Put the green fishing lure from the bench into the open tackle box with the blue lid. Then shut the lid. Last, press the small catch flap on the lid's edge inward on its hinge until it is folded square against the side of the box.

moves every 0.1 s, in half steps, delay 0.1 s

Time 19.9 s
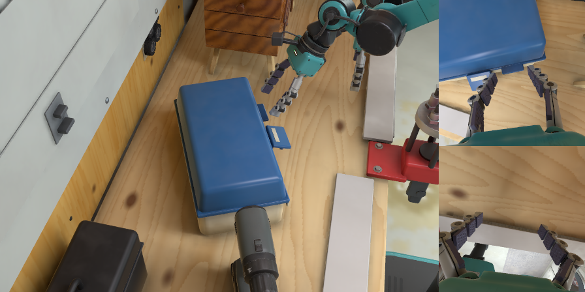C549 R591739522500600500523500597116e656604506 L531720479451587489480501598070e635610439

L502496499
L506496492500500500460
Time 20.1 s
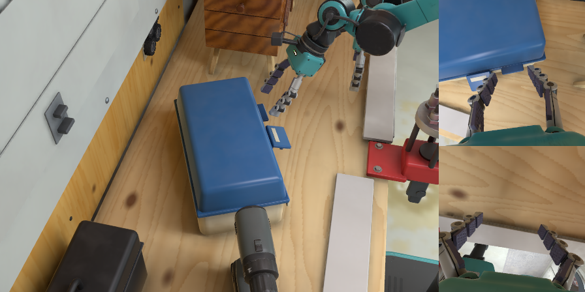C549 R591739522500600500523500597116e656604506 L531720479451587489480501598070e635610439

L514500469502500499460
L525504441502500499460
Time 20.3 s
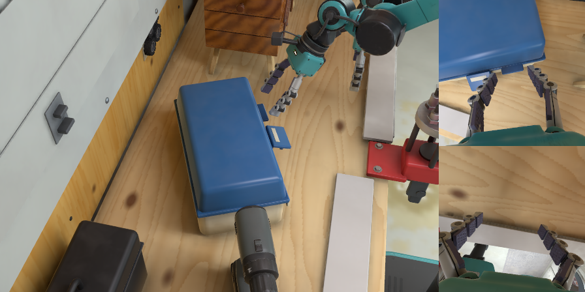C549 R591739522500600500523500597116e656604506 L531720479451587489480501598070e635609438

L536506415500500500460
L541508405500500500462
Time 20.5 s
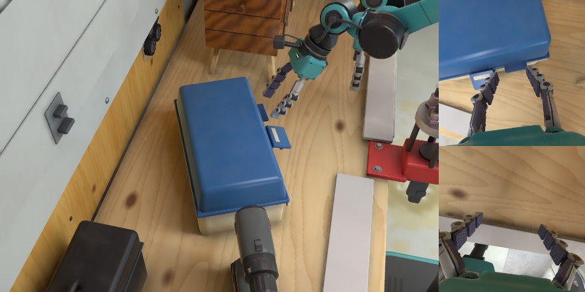C549 R591739522500600500523500597116e656604506 L533721474451587490480500598040e637607435

L541510411
L534514430
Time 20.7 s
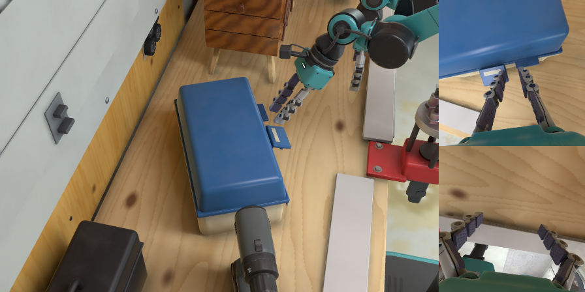C549 R591739522500600500523500597116e656604506 L536722465451587490480500598016e638605432

L525526457
L517536479
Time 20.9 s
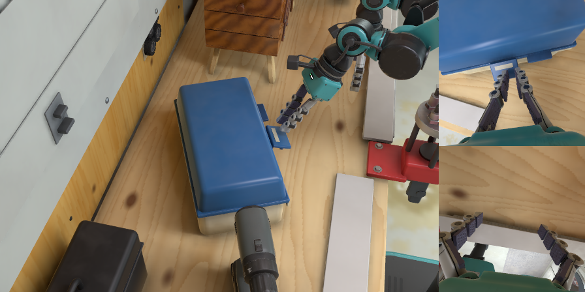C549 R591739521500600500523500597116e656604506 L539724460451586490480500598015e639604430

L509540493
L503536497
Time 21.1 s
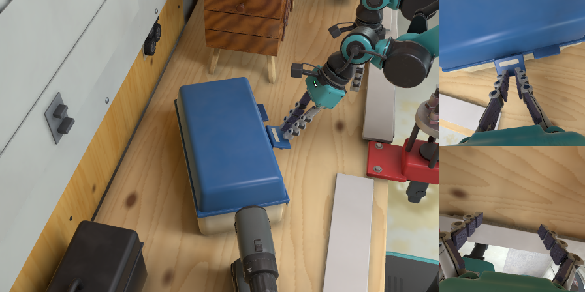C549 R591739521500600500523500597116e656604506 L540727458451586490480500598015e637606431

L497532497
L493528496
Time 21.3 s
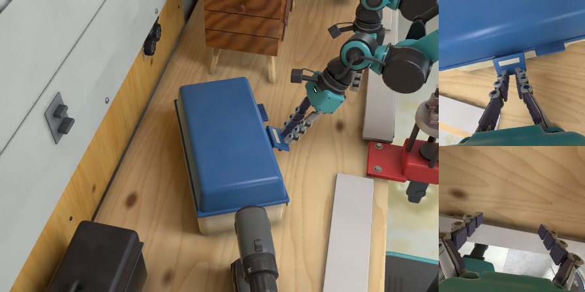C549 R591739522500600500523500597116e656604506 L540730458451586490480500598015e635607432

L488522495
L486518496
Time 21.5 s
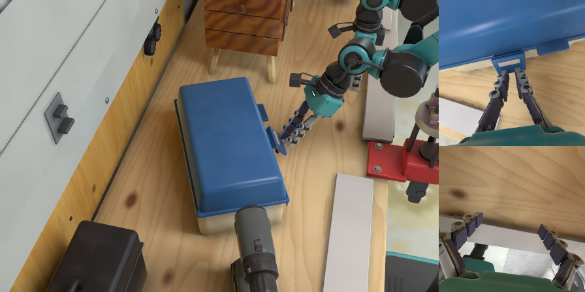C549 R591739522500600500523500597116e656604506 L539733458451587490480500598015e633609433

L484512496
L486510496
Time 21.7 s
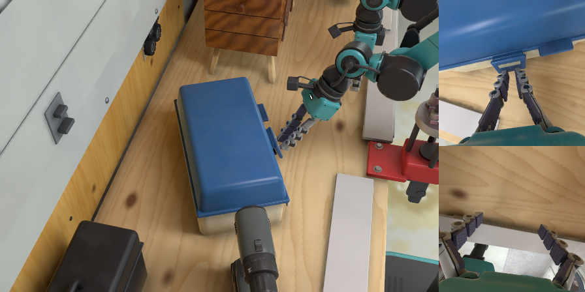C549 R591739521500600500523500597116e656604506 L538735458451587490480500598015e631610433

L491504496
L497500497
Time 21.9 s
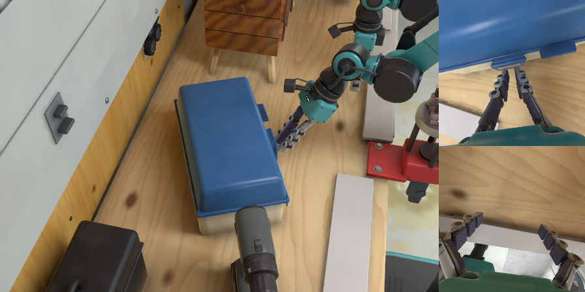C549 R591739522500600500523500597116e656604506 L536736457451587490480500598015e630611433

hold
hold
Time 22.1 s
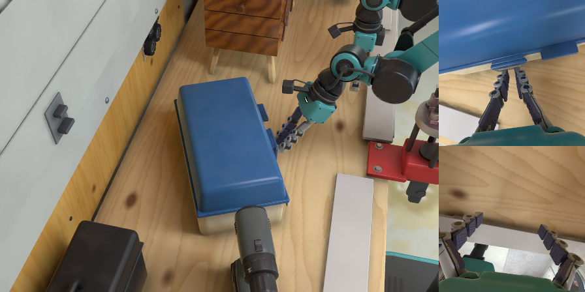C549 R591739522500600500523500597116e656604506 L536736457451587490480500598015e630611433

hold
L513480501502500493540
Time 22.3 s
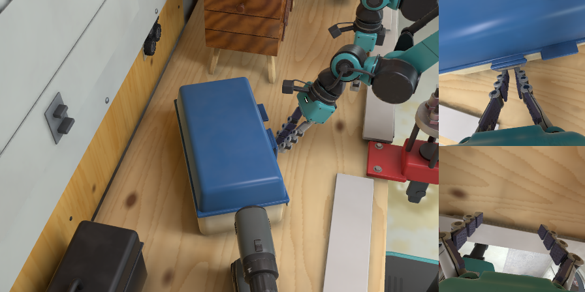C549 R591739522500600500523500597116e656604506 L536736457451587490480500598015e630611433

L526462503504500484540
L541440507505500476540
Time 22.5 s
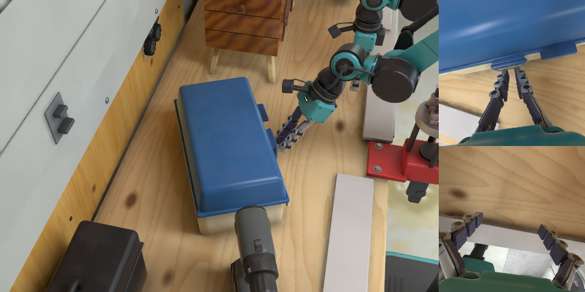C549 R591739522500600500523500597116e656604506 L537734458454589491480500598017e632609432

L550430508506500469540
L548432509506500471540
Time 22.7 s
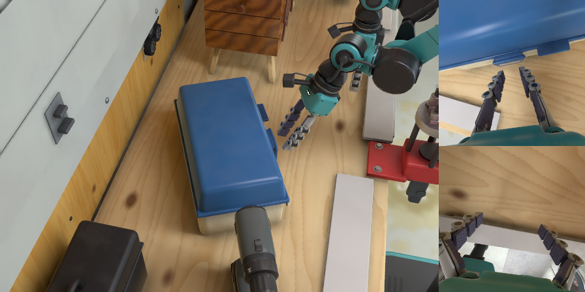C549 R591739521500600500523500597116e656604506 L541728458462592492480500598057e636606430

L540444507505500476540
L524464504504500484540
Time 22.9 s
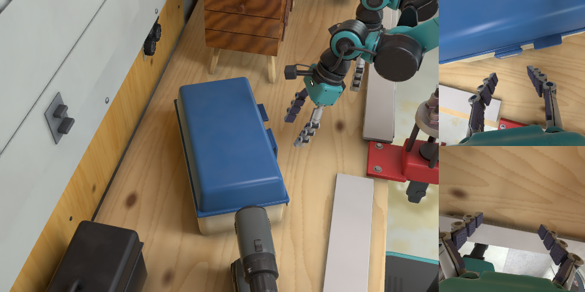C549 R591739521500600500523500597116e656604506 L545723459470595494480500598092e640603428

L513482501502500493524
L506492498501500498500
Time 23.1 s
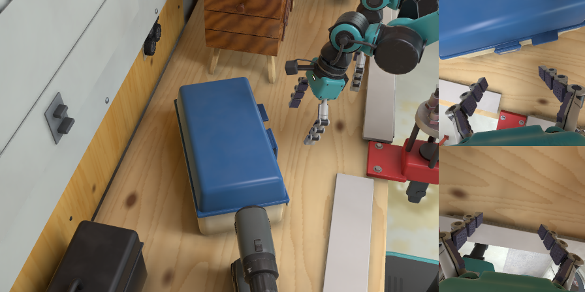C549 R591739521500600500523500597116e656604506 L546721459473596494480500598116e641603427

hold
hold
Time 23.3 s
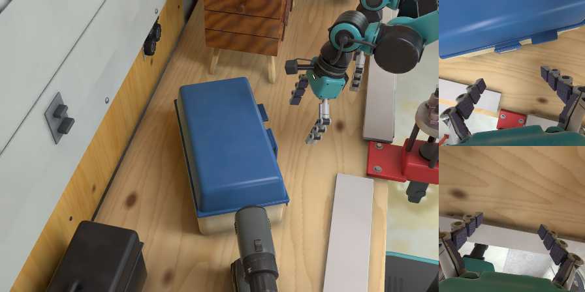C549 R591739522500600500523500597116e656604506 L547721459473596495480500598116e641602427

L502498499
hold
hold
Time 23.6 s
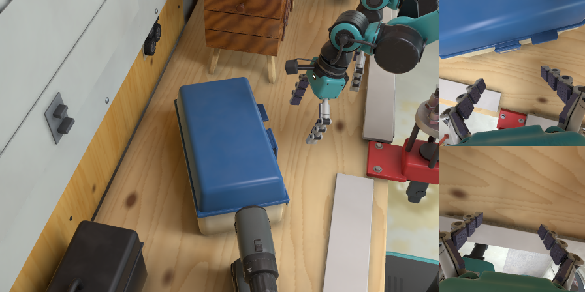C549 R591739522500600500523500597116e656604506 L546721459473596495480500598116e641602427

hold
hold
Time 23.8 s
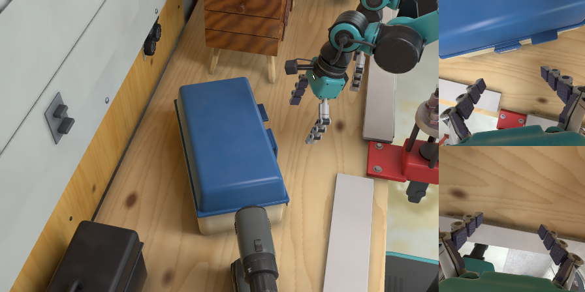C549 R591739522500600500523500597116e656604506 L546721459473596494480500598116e641603427

hold
hold
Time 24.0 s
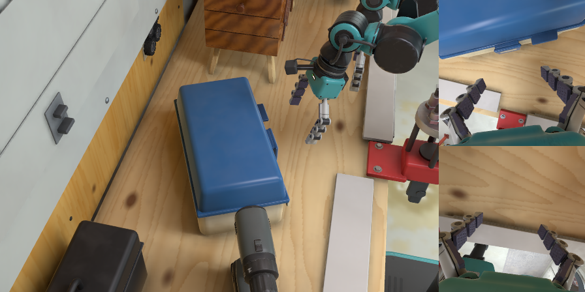C549 R591739522500600500523500597116e656604506 L546721459473596494480500598116e641602427

hold
hold
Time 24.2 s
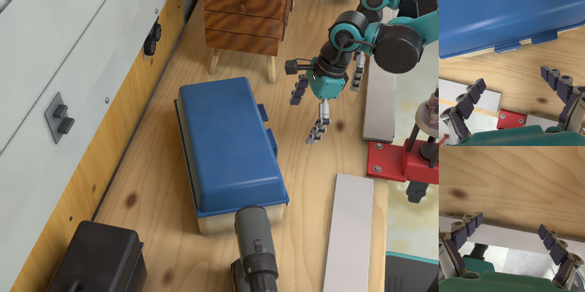C549 R591739522500600500523500597116e656604506 L546721459473596494480500598116e641602427

hold
hold
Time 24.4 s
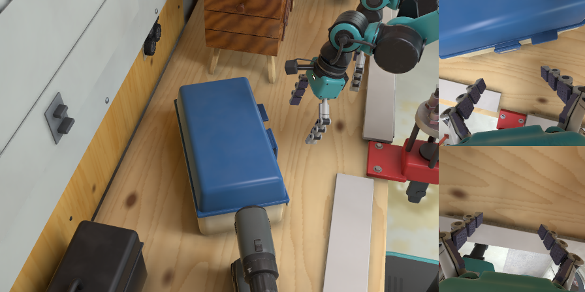C549 R591739522500600500523500597116e656604506 L546721459473596494480500598116e641602427

done
